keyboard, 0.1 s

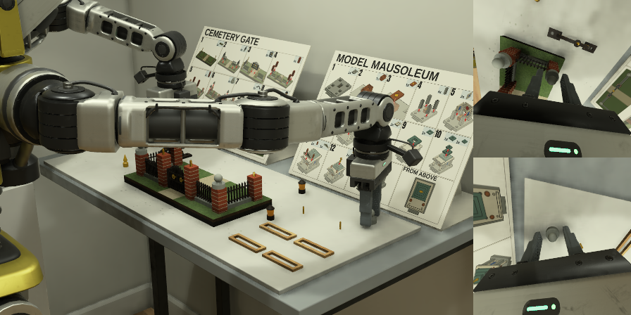R 236 592 1328, 0 100 0, -46 0 -89, 42. L -158 526 1641, 0 100 0, 70 0 71, 35. Base. Camera 618, -1 33 94, 100 3 0

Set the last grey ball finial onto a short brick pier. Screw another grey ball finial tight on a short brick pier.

-
